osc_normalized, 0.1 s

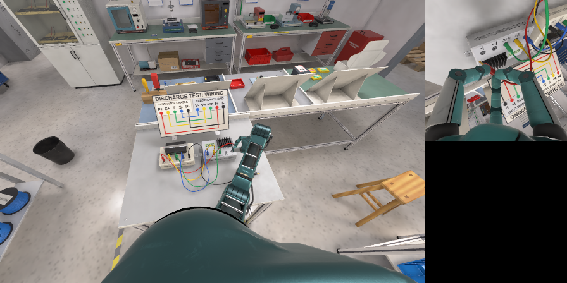R 521 -256 137, 58 34 -74, 47 60 64, 7, tips 0 -21 152, 6 3 147, -7 4 149. Base. Camera 102 -19 791, 59 -15 -79, -25 -97 0

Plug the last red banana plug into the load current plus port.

[0.011, 0.024, 0.017, 0.095, -0.046, -0.048, 1.00, 0.000, 0.000, 0.000, 0.000, 0.000, 0.000, 0.000, 0.000, 0.000, 0.000, 0.000, 0.000]
